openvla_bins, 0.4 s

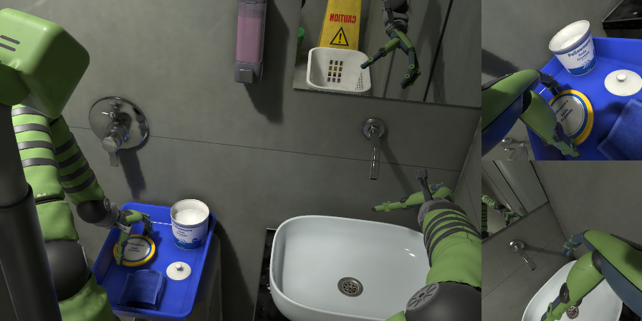R 344 84 1188, -40 7 91, 89 -22 41, 118, tips 15 -28 141, 23 110 144, 6 110 144. L -303 246 1564, -5 80 60, -48 50 -71, 112, tips 15 17 144, 24 -110 143, 6 -110 144. Camera 1877, 4 -80 -59

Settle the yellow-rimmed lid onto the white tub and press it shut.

128 128 128 128 128 128 255 128 128 128 128 128 128 128 128 128 141 74 94 128 128 128 211 128 128 128 128 128 128 128 128 128
